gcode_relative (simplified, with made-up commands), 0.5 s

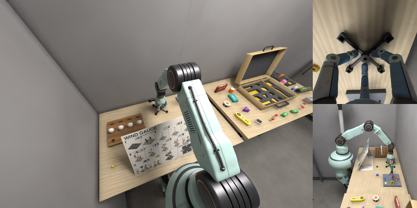R 570 5 24, -1 0 -100, 85 -53 0, 37, tips 0 -26 146, 23 14 146, -23 13 147. Base. Camera 43 189 771, 60 -17 -78, -27 -96 0

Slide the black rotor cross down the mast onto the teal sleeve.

G91 G1 X0.0 Y0.0 Z0.0 A0.0 B0.0 C0.0 S22.5
M100 (thumb) 0.0 7.3 0.0
M100 (index) -4.1 -2.8 0.2
M100 (middle) 7.5 -3.9 0.1
